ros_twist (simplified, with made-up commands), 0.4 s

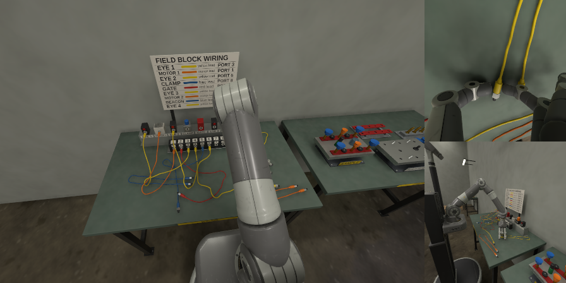R 539 -141 6, -11 -11 -99, -43 -89 15, 18, tips 0 -18 157, 30 124 157, 0 23 160, -30 124 157. Base. Head -8 47. Camera 19 146 815, 67 -9 -73, -14 -99 0

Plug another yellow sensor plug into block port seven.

twist: {linear: {x: 0.000, y: 0.000, z: 0.000}, angular: {x: 0.00, y: 0.00, z: 0.00}}
gripper: {position: 0.014}
thumb: {thumb_x: 0.000, thumb_y: 0.007, thumb_z: -0.001}
index: {index_x: 0.000, index_y: 0.000, index_z: 0.000}
middle: {middle_x: 0.000, middle_y: 0.000, middle_z: 0.000}
ring: {ring_x: 0.000, ring_y: 0.000, ring_z: 0.000}
cmd_vel: {linear: {x: 0.000, y: 0.000}, angular: {z: 0.000}}
head: {pan: 0.00, tilt: 0.00}
